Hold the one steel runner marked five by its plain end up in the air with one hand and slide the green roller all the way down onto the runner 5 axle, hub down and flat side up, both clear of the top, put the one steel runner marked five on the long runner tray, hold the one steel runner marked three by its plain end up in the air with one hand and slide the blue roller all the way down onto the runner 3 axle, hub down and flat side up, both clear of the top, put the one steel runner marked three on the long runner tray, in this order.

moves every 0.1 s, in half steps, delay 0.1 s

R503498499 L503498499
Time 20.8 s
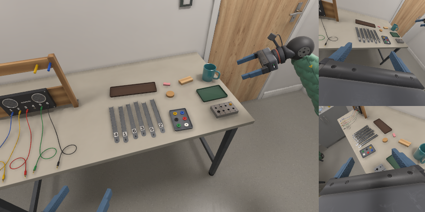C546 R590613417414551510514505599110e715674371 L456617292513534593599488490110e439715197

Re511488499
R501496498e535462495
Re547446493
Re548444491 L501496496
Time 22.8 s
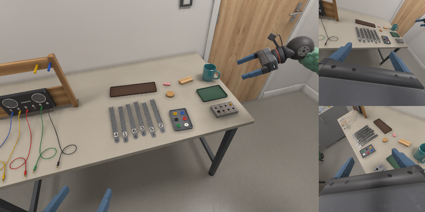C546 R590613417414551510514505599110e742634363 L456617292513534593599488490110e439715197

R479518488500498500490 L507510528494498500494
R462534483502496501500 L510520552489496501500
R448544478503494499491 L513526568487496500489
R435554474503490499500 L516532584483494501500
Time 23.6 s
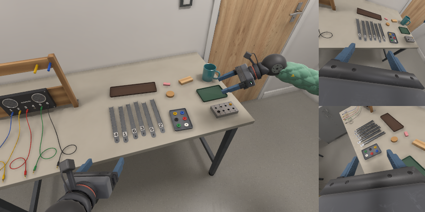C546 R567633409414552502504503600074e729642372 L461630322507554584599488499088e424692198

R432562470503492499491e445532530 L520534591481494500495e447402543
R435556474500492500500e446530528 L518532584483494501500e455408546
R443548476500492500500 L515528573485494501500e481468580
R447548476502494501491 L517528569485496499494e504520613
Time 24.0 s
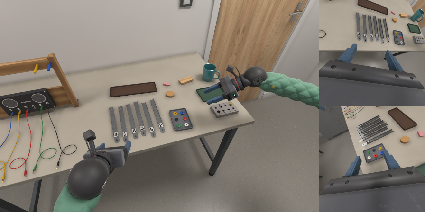C546 R553646403415552497498502600065e719647377 L464637340503564577599489505083e415677209

R439552473503492499500 L518530582485496499500e512530631
R431560472503492499491 L519532593483494501495e517520637
R429562472503490499500 L521534594480494502500e522516634
R430562470502490501494 L523534594480494502495e529514632
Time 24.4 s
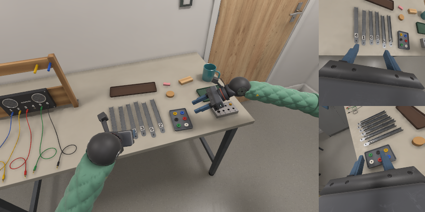C546 R539658398416553492492501600047e707653382 L467645358501573568599489510072e418682235

R436556472502492501500 L523534594480494502500
R447546476503494499497 L521534594481494500495
R463532483 L519534593481494500500
R478518490500498500500 L518536595480494502494
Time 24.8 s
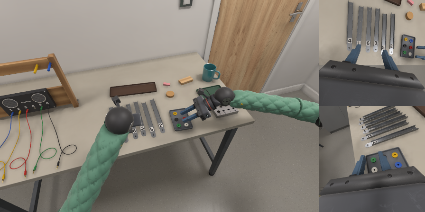C546 R527669394417554489487500599038e697659385 L471653379498582557598491516062e425683259

R489508494 L520536596480494502500
L523534594480492502495e540486598
L521534594480492502500e535472590
L519534593481494500495e528456584
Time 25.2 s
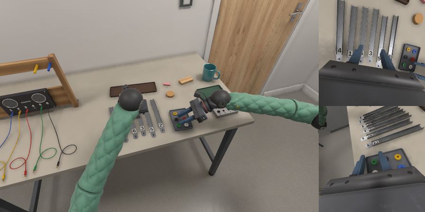C546 R525670393416554488486500599038e695659385 L475661399495590543598495522051e432679279

L517534592481494500500e535460584
L516532590483494501496
R501498498 L517530586483494501500
L514526570487496502500
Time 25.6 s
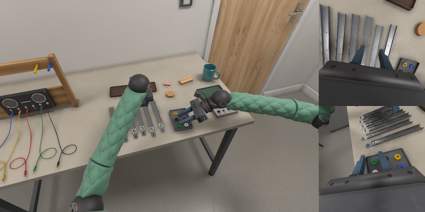C546 R525670393416554488486500599038e695660385 L478669418494595530597498526042e440671296

L512518551491496501500
R501496496 L507510530494498500500
L502502513
L501500504500500500497e503488510
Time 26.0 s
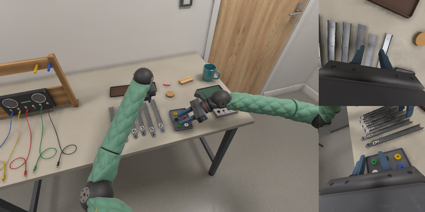C546 R525670393416554488486500599038e695659385 L480672426493597524596500527042e446669303

L500498500502500501497
R499496497500498500500
L501496498
R501498498
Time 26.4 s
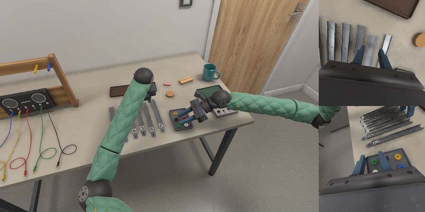C546 R525670393417554488486500599038e695660385 L480672426493597525596500527039e445668303

hold
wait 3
R501496498
R501494496 L501494496
hold
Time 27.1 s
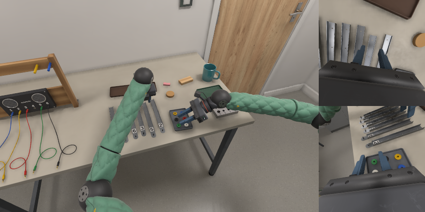C546 R525670393417554488486500599038e695660385 L480672426493597525596500527039e445668303

hold
R499496497
hold
hold
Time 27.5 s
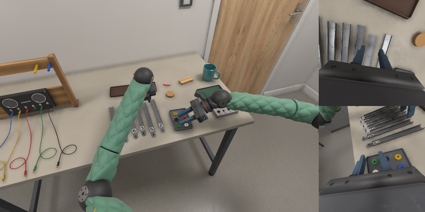C546 R525670393417554488486500599038e695659385 L480672426493597525596500527039e445668303

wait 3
R496512499500498500497 L496510505500498500495
R492528497500494500500 L494526513
R491538497500492500500 L494540517
R492534497500494500497 L495542515
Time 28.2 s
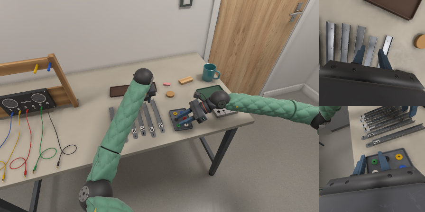C546 R524674393417554485483500599035e693663385 L479676428492597525596500528034e445669303

R496530499 L497536508
R499522497502500501497 L499524502
R501510496 L501512498
R501502496
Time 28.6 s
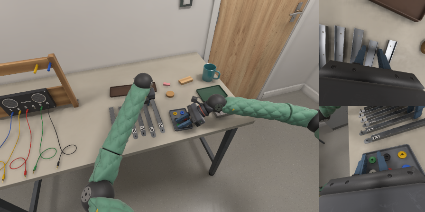C546 R524680393417553484481500598029e693666384 L478683430492597525596500528034e446671303

hold
R501498498500500500497 L501496498500498500466
hold
R501496498500500500497 L501496498500500500500
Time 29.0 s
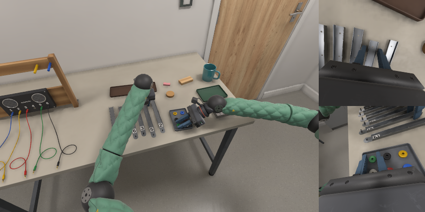C546 R524680393417554484481500598026e693666384 L478683430492597525596500529025e446672303

hold
R499496497500500500497
hold
R501498498500500500497
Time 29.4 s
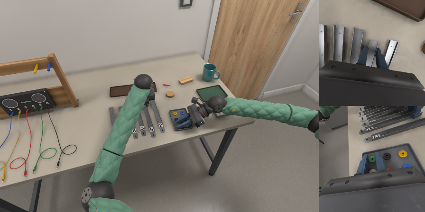C546 R523680393417553484481500598022e693666384 L478683430492597525596500529023e446672303

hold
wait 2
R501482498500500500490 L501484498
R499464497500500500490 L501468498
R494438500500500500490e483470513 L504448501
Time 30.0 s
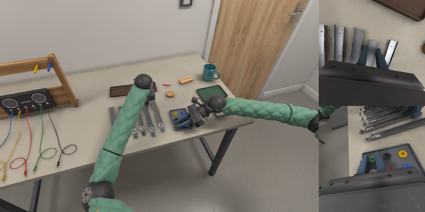C546 R524678393417553484481500598021e693664384 L478682430492597525596500529023e446670303

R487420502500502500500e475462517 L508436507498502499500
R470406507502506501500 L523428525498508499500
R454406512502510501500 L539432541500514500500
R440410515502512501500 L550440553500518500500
